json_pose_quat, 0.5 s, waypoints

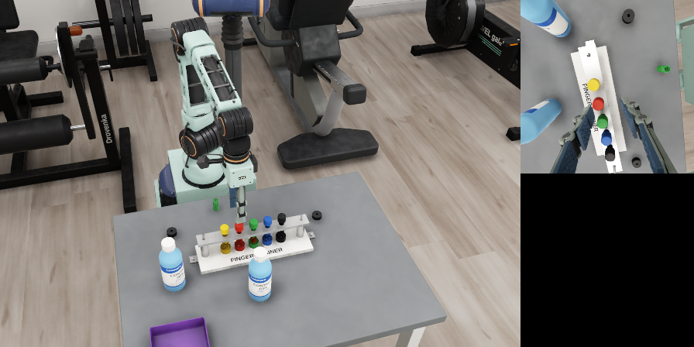R 390 35 1049, 0 -1 -100, -100 -7 0, 49. Base. Camera 1325 -162 2034, -72 20 -67, 26 97 1
{"arm": {"position": [0.390, 0.035, 1.049], "rotation": [0.004, 0.730, -0.683, 0.001], "gripper": 0.049}, "base": [0.000, 0.000, 0.000]}

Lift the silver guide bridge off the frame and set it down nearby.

{"arm": {"position": [0.409, 0.073, 1.041], "rotation": [-0.003, 0.705, -0.709, 0.001]}}
